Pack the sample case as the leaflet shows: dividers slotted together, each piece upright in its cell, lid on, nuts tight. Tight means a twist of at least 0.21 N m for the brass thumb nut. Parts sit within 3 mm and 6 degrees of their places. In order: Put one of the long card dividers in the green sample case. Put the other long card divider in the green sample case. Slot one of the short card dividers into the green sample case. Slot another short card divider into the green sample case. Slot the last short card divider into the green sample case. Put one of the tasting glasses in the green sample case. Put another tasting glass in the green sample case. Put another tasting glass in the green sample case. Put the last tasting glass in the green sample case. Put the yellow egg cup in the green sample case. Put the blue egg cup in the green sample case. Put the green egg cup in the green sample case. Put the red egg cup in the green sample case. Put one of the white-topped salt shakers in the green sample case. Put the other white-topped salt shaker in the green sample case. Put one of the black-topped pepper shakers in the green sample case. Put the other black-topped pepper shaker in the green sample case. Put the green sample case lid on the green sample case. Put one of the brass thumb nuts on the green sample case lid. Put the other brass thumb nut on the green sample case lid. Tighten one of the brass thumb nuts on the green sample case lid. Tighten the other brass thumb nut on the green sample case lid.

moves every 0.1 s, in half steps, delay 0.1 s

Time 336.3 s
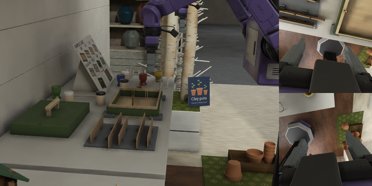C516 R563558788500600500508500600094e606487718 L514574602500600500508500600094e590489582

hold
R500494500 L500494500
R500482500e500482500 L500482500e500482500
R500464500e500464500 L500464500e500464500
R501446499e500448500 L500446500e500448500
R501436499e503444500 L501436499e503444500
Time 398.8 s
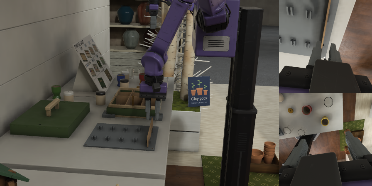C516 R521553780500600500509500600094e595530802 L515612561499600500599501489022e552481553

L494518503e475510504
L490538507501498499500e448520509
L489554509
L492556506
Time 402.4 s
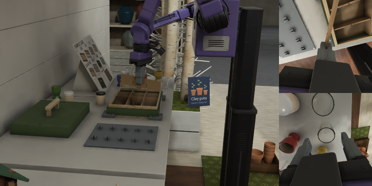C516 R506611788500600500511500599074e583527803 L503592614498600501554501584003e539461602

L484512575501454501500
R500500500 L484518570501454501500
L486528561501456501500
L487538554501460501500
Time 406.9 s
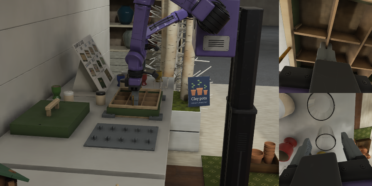C516 R506618788500600500511500599074e580526803 L498624637500600500511500599003e515488630

hold
R500500500500500500467 L500506500500500500519
hold
hold
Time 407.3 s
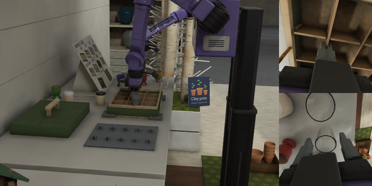C516 R506621788500600500511500599066e578525803 L498624637500600500511500599003e515488630

hold
R499494499 L500496500
R500464497500500500495 L500488500
R498430493 L501478499
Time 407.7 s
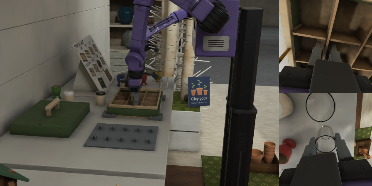C516 R506620788500600500511500599045e579525803 L498625637500600500511500599022e515488631

R495400473 L501460499
R492390451 L501444499
R485404417 L500428500
R480428393 L500416497
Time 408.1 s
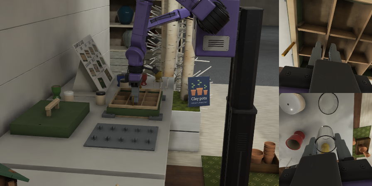C516 R505604783499600500512501599045e584527803 L498618637500600500511500599022e518483629

R477458373 L497396494
R474476365 L495380490
R475488361e400446477 L494370483
R475492358e392452466 L492368473
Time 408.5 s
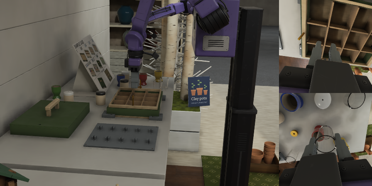C516 R501597763500600500511500599045e573520802 L497600637499600500511500599022e528470625

R475494358 L488372461
R475494358 L482380447
R473494356e386458431 L473394427
R472492358e392464422 L466408410
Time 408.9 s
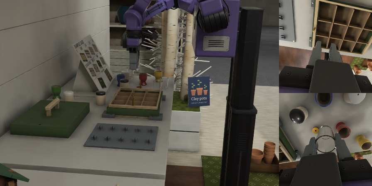C516 R497596742500600500512500599045e554511795 L496581631499600500511500599022e544459615

R472494358e396474415 L465424395500498497500
R474494362e406480411 L470440386e525492450
R478494378e421488417 L481454394e519492535
R482494397e440492427 L492464410e517498593
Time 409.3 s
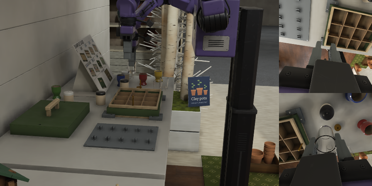C516 R492595715501600500511499599045e536506781 L490566613500600501511499599022e552455604

R485496414e453494436 L496464425e513500600
R483496416e456496431 L505462428e509506578
R480496396e449500414 L519456410499498501500e509506561
R478502383e449506405 L535454390e510506553
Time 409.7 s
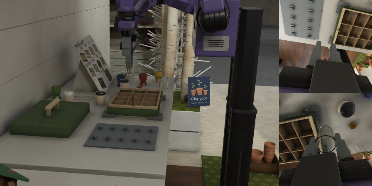C516 R489594700500600500511500599045e526504768 L490559599500600501511499599022e554455617

R479518392e455516411 L549450381e508506541
R486538421e465526429 L555454390e506504522
R492558454e475536451 L554462402e504500504
R497560480e484536474 L546480425e497498489
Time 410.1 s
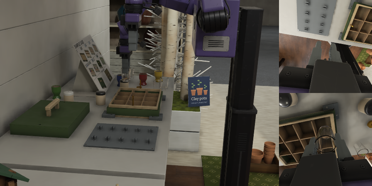C516 R486598683501600500511500599045e518506753 L497551579499600501510499600022e556456624

R497542494 L533510448
L518528470
L507526484
L503512494499498499500
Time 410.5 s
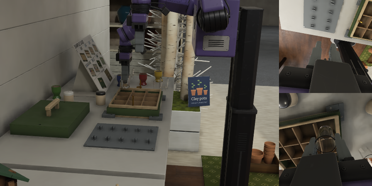C516 R486605681500600500511500599045e516511750 L502552571500600501510499600022e555455621

hold
hold
hold
hold
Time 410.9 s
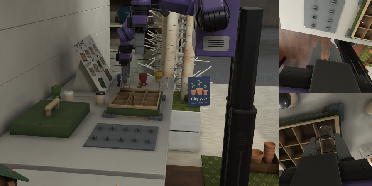C516 R486605681500600500511500599045e516511750 L503553571500600500509500600022e554456621

R503526500
R504554501501500501500
R506572503e490542485
R503570500
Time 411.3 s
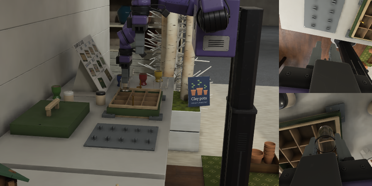C516 R486610681500600500512500599045e515513749 L503553570500600500509500600022e554456621

R501550501
R500530500500500500512
hold
hold
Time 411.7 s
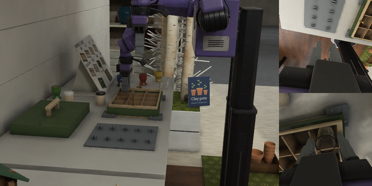C516 R486618681500600500511500599057e514518747 L503553571500600500509500600022e555456621

L500500500
R501496501 L496504502500502500503
R502470504 L482522510502514504500
R505442515e512464531 L465544519503528506505
R515424542 L454564528505538510500
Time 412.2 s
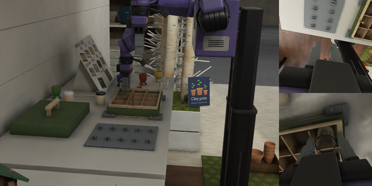C516 R486618682500600500511500599057e514518747 L502554571500600500511500599025e554456621

R527424573500498500500 L444574533505544510500
R535428597e552446602 L443576537505546513500
R538432608e562454606 L443576540505548513505
R540434612e575462610 L450572544505548513500
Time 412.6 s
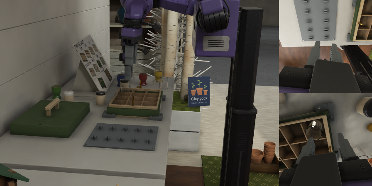C516 R490605691499600500511500599057e520509759 L493566576495600504534498594027e547457613

R543436612e584466604 L457568548505548513500
R543436612e595476603 L469564553506548514500
R543434612e605484599 L482558560507548513505
R543436612e611494592 L496552568509548511500
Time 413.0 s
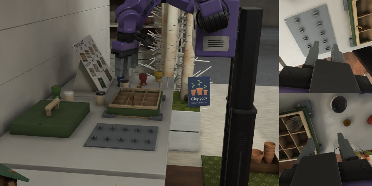C516 R496593710499600500510500599057e534503777 L485578584490599509559499580032e540460604

R541436613e620508586 L508544576509546508500
R541436613e624524579 L519538584510546507500
R541436613501498499500 L528534590511546505505
R543436612 L535530591513548507500
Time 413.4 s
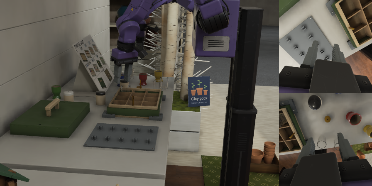C516 R503582729499600500511501599057e554504793 L486586596489598517579498561037e537463597

R543436612 L539530592513548507500
R541436611 L541530594513548507500
R538440605 L539528589511544505500
R528458576 L529518563507530504500
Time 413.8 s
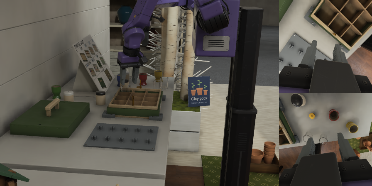C516 R509572746498600499510501600057e576515802 L491591610491596525592498539042e536465591

L514508532503516503503
hold
hold
hold
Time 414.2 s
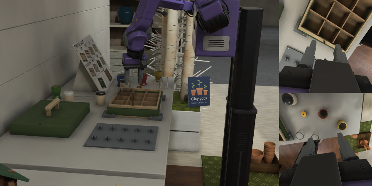C516 R514566758499600500510501600057e584523803 L496594620494595530597499523045e534467590

hold
hold
L501500501
hold
